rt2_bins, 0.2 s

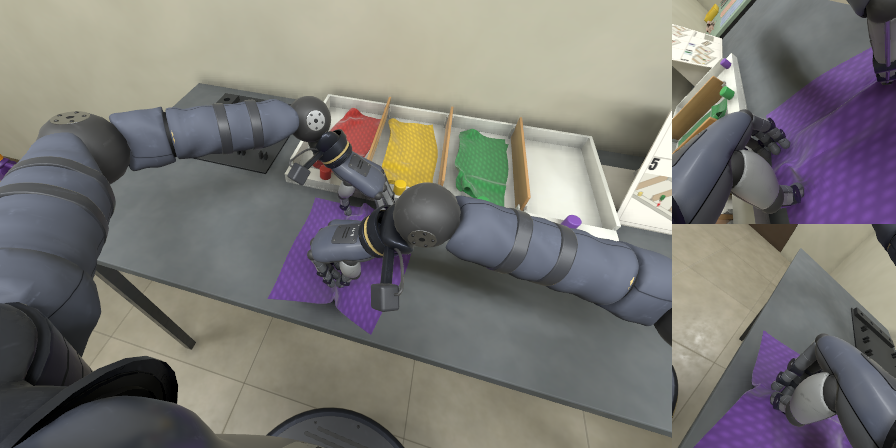R 354 115 43, 0 2 -100, -1 100 2, 0, tips 15 35 124, 20 48 125, 4 45 125, -13 47 121, -27 49 110. L 531 116 12, 3 -2 -100, -3 100 -2, 45, tips 15 -16 125, 21 -77 125, 4 -77 125, -13 -78 121, -28 -80 109. Base. Head 20 52. Camera 121 26 511, 58 21 -79, 34 -94 0

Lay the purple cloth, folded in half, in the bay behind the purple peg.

0 128 128 128 128 128 128 255 128 128 128 128 128 128 128 128 128 128 128 128 128 128 128 128 128 124 128 128 128 134 128 128 128 128 128 128 128 128 128 128 128 128 128 128 128 128 128 128 128 128
